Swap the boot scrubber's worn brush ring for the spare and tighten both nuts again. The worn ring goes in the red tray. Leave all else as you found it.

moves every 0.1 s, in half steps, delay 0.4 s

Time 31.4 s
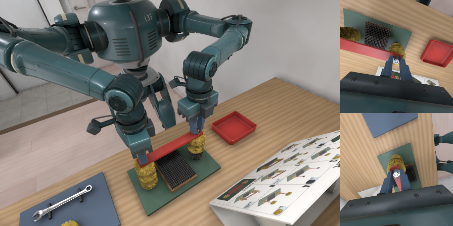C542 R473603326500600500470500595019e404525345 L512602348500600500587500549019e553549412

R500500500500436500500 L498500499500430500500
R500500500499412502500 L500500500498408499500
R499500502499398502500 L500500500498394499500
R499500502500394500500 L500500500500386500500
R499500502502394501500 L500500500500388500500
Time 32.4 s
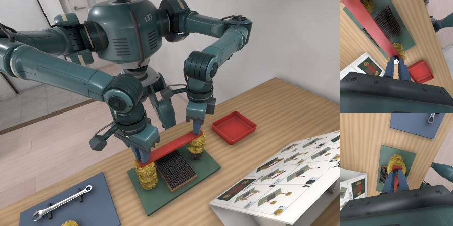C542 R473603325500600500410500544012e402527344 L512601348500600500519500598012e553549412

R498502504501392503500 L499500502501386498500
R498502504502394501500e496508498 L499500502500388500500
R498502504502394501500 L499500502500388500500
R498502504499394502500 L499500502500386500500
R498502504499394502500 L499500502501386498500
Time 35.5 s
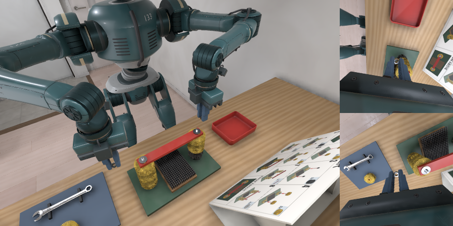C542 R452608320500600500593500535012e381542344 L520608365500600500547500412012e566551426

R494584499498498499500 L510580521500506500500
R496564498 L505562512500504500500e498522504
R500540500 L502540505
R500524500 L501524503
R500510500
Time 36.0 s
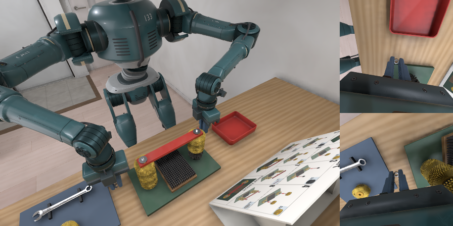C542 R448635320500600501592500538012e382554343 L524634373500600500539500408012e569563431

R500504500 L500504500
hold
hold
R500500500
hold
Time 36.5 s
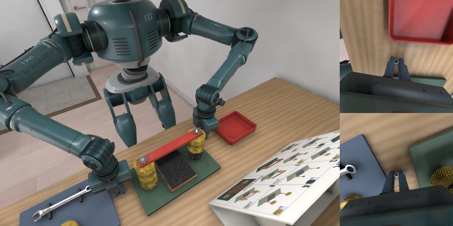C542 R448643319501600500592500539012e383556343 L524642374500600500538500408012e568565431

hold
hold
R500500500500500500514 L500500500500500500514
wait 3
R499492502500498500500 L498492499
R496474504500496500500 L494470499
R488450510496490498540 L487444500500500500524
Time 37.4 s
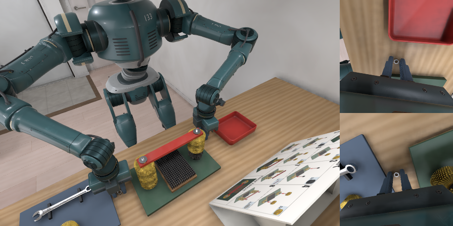C542 R448643319500600500592500539026e383556343 L524642374500600500538500408026e568565431

R476428517493478496540 L474420503500498500500
R468416524491470496540 L464404505500496500500
R463412529491466496535 L459398502
R464414531492464494500 L453400495500496500500
R464414531493464492500 L446408482500494500500
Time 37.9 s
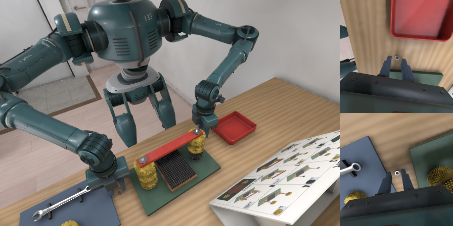C542 R447637320501600499591500542027e380554344 L523636374500600500538500408031e569562431

R465416530493466492500 L442422464501492498500
R466416528493466492500 L438444440503492499500e442462433
R471426526495468493500 L443460422502492501500e432474430
R477442520496476494500 L453464410499492502500
R485462513497484496500 L467460405497492501500
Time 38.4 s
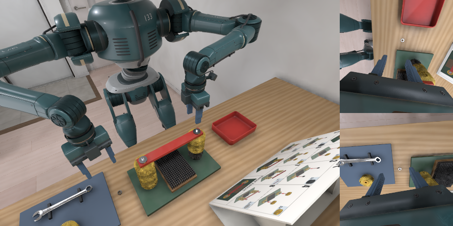C542 R437612328509599491572500570072e358545354 L510608372500600499543500410050e563549423

R493482505 L480454405498492499500
L489454414500494500500
L496464436500496500500
L499476457
L502488479
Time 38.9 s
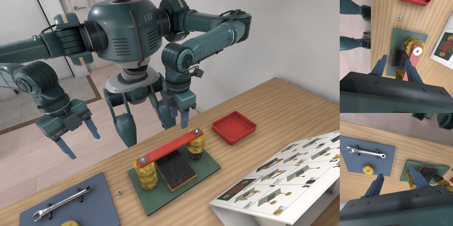C542 R431597333517598489555500584072e349544362 L497596351500600500549500413050e545543407

hold
hold
hold
hold
L494516495500500500490
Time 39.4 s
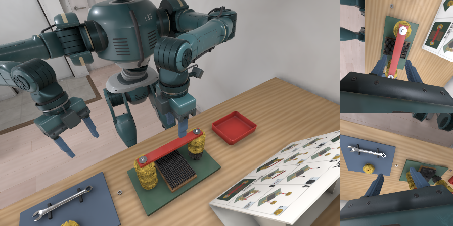C542 R431597333517598489555500584072e350544362 L496589339500600501551501414050e536541402

L489532490
L483550489
L483554489
L487552491
L492544494
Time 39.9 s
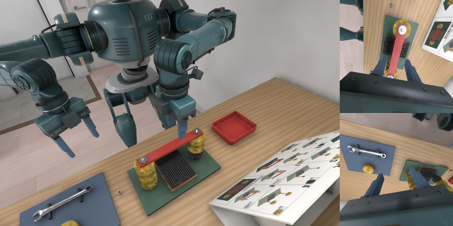C542 R431597334517598489555500584072e350544362 L495592338500600500551500414043e536541402

L496538498
L498532499
L500518500
hold
hold
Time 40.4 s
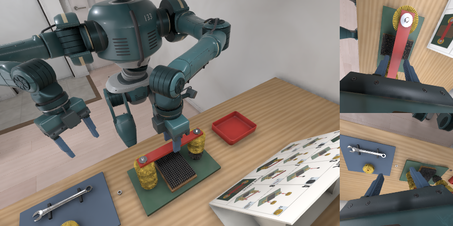C542 R431597333517598489555500584072e350544362 L492605336500600501551500414040e532549400

hold
hold
L500498500500500500460
hold
L500500500
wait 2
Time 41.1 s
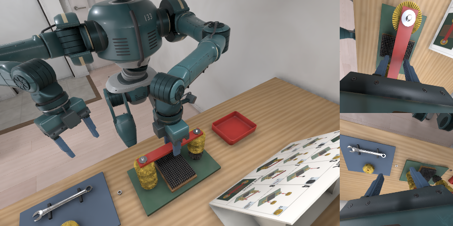C542 R431597333517598489555500584072e350544362 L492607336500600500551500414040e532550400

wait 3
L500492500
L500482500
L500470500
R499500502 L499466502
L503460504
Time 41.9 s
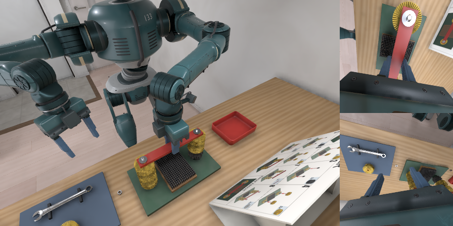C542 R431597333517598489555500584072e350544362 L492607336500600500551500414027e532550400

R504500502 L508458511
R522502504 L524466528
R545504509e534484472 L539480548
R570506512e559476458 L552490562
R589506515 L556494571
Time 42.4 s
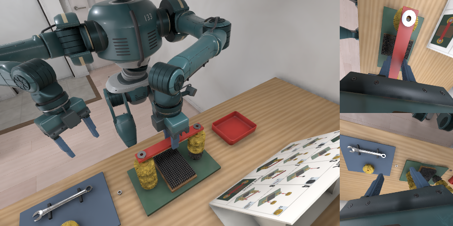C542 R431597334517598489555500584072e349544362 L492600336500600500551500414027e532546400

R598508518 L558500571
R602508520 L558500571
R604508520 L557502573
R603508518 L557500573
R600510519e605490474 L557500573
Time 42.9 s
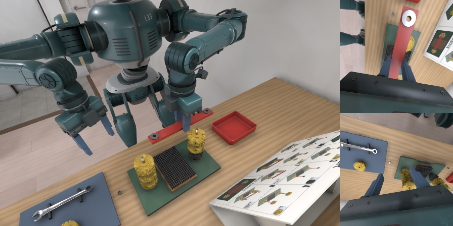C542 R447598337517598489555500584072e365540351 L504595351500600500551500414027e552543412

R600510519e603490482 L558500571
R600508519498500499500 L558502571
R600508519 L558502571
R602508520 L557500573
R602508520 L556500572
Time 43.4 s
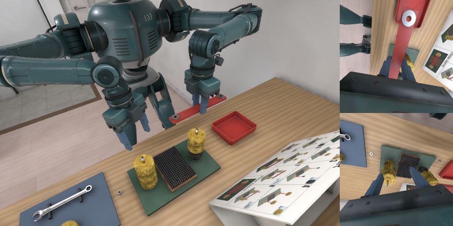C542 R474601342517598490555500584072e393537342 L519595369500600500551500414027e569544430

R598508518 L556500571
R592508517 L556500571
R572506513 L554500567
R551504510 L549500563
R526500502 L541500552
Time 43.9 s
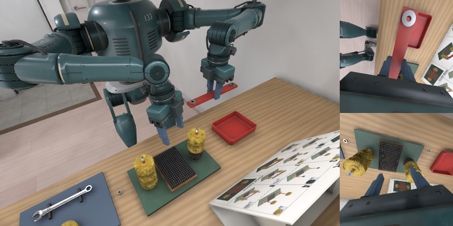C542 R498603346516598490555500584072e415538342 L533596386500600500551500414027e577545448

L532500543
L523500529
L515500519
L509498509
hold
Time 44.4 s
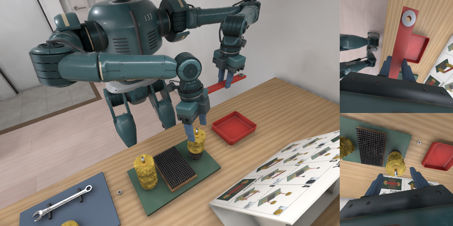C542 R515604350516598490555500584072e431541346 L547596403500600500551500414027e581547470

hold
hold
R500522500
R499546502
R499560502499500502500
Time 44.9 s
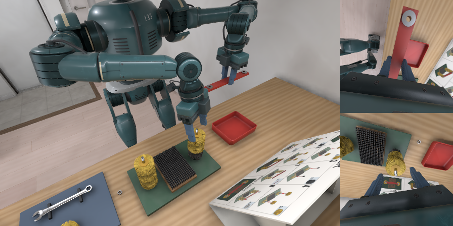C542 R515604349517598490555499584072e431541346 L551596407500600500551500414027e581548476

R498558499
R498552499
R500542500e502514501
R500526500
hold
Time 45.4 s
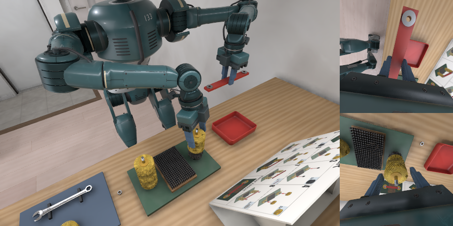C542 R514615350516598489555500584072e432546346 L551596407500600500551500414027e581548476

R500500500
R500500500500500500460
R500500500500500500460
R500500500500500500460
R500500500500500500460
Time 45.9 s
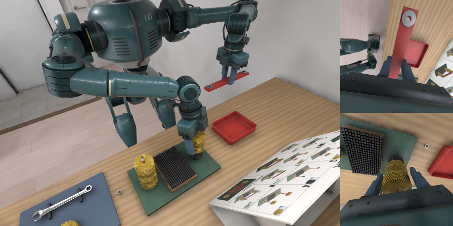C542 R514621349516598489555500584072e433548346 L551596407500600500551500414027e581548476

R500500500500500500490
R500500500500500500490
R500500500500500500490
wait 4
R500486500
R500468500
R500448500
R499436502
R499426502
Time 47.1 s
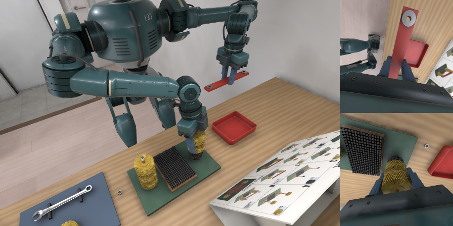C542 R514621349516598489555500584056e433548346 L551596407500600500551500414027e581548476

R499426502
R499426506
R495432515
R485448544
R476470566
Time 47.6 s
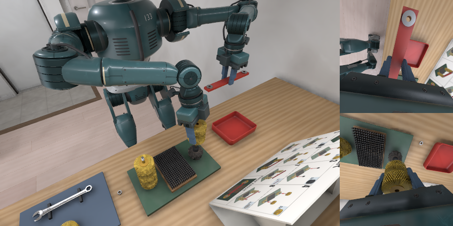C542 R514607349516598489555500584056e431541346 L551596407500600500551500414027e581548476

R473506572
R475540568
R478566558
R482578549e508526497
R485586539e512530499
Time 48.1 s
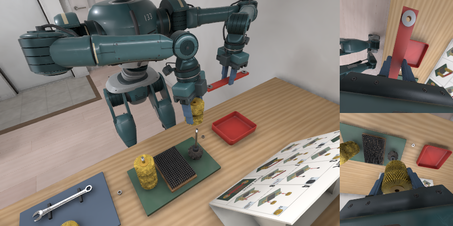C542 R511592359517598489555501584056e429533347 L550596407500600500551500414027e581548476

R487588536 Le500496500
R488586532
R487586531
R488584530
R490576524
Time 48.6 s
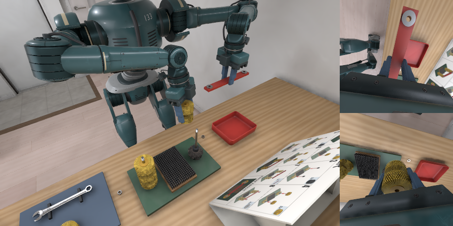C542 R506611373516598489555500584056e431540347 L551596407500600500551500414027e581548476

R494564517
R496548507
R499532502
R498522499
R500510500
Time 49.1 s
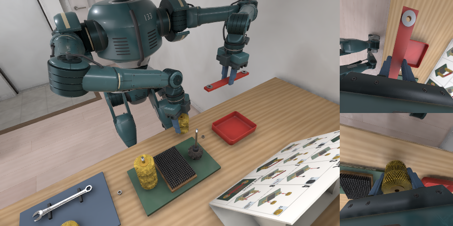C542 R503633380516598489555500584056e436551348 L551596407500600500551500414027e581547476

hold
L500500500
hold
hold
R500500500
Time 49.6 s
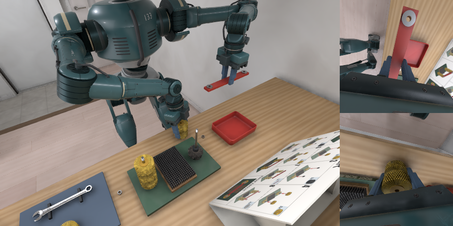C542 R503638381517598489555500584056e436554348 L550596407500600500551500414027e581547476

hold
hold
hold
R500500500500500500516
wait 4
R500486500
R499466502
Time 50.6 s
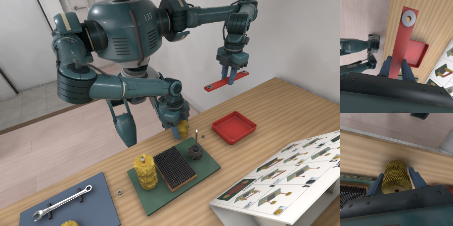C542 R503638381517598489555500584070e436554348 L550596407500600500551500414027e581547476

R499440502
R501420498498500499468
R508424479495500493500
R518444455488500483500
R523468436486500475500
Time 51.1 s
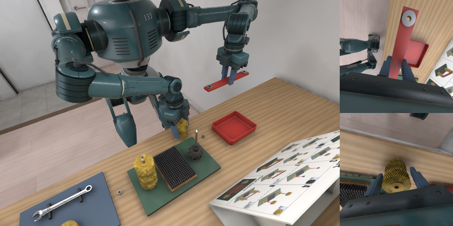C542 R503634381516598489555500584072e435550348 L550596407500600500551500414027e581547476

R527486428483498471500
R528494427480500472500
R529496428480500472500
R526496430482500473500
R524496434482500473500
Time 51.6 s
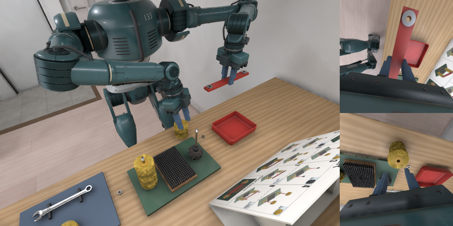C542 R507619371529594481555500584040e428543345 L550596407500600500551500414027e581547476

R520496447485500477500
R514496462490500484500
R508498479
R502498492497500496500
hold
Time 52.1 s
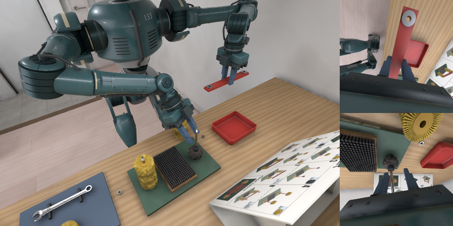C542 R514618353551579467555500584040e421547343 L550596407500600500551500414027e581547476

hold
hold
R500518500
R502534501
R502540501
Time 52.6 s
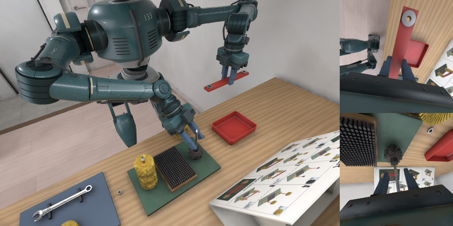C542 R515618349555575464555500584040e420549342 L550596407500600500551500414027e581547476

R501534498
R498520499
hold
hold
R500500500500500500460
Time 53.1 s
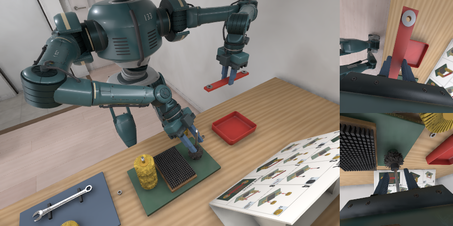C542 R515624349555575464555500584040e421554343 L550596407500600500551500414027e581547476

hold
hold
hold
hold
hold
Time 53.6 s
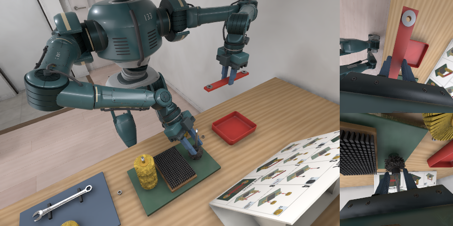C542 R515626349555575464555500584027e421554343 L550596407500600500551500414027e581547476

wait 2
R500476500
R500452500
R500432500
R500428500
R502422501
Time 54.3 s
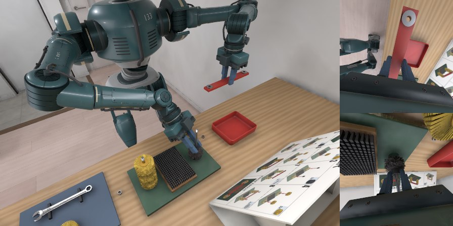C542 R515624349555575464555500584021e420553343 L550596407500600500551500414027e581547476

R502424501
R508428497
R519436494e509458509
R552454481e536474513
R588472468e561496517
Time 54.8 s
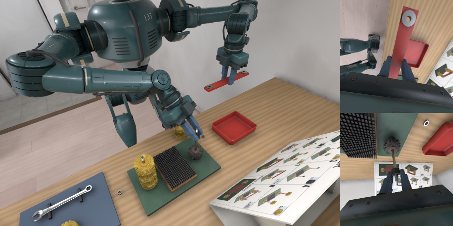C542 R515605349555575464555500584021e418541342 L550596407500600500551500414027e581547476

R602504466e581518522
R600522469e587530528
R587552483e581544529
R569582496
R544604511
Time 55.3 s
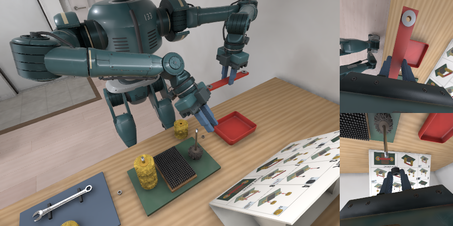C542 R530596344555576464555500584021e429537346 L551596407500600500551500414027e581547476

R526612520
R515614523
R510612525
R506598519
R503576513498498499500
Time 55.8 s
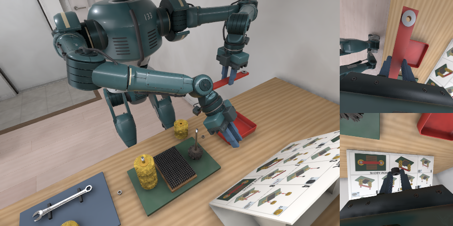C542 R546617344555576464555500584021e445551353 L550596407500600500551500414027e581547476

R500550504
R499530502500500500500
R500512500
hold
hold
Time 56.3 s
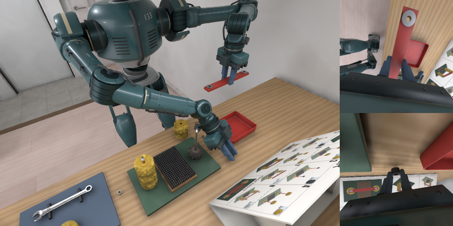C542 R548639348555575464554500584021e450564358 L550596407500600500551500414027e581547476

R499504502500500500519
hold
hold
hold
hold
hold
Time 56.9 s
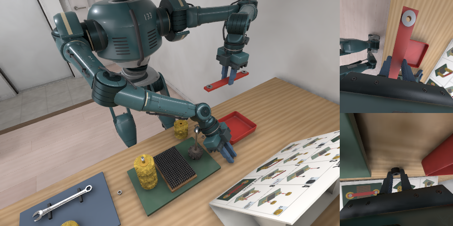C542 R548641348556575464555500584021e450566359 L550596407500600500551500414027e581547476

R500490500
R499468497
R498440490500500500527
R495418482
R492406476
R491402473
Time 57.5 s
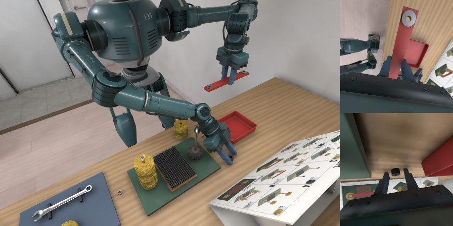C542 R548640348555575464555500584040e450565358 L551596407500600500551500414027e581547476

R484402474
R470408476
R446430482499500497500
R424468496
R414510511499500497500
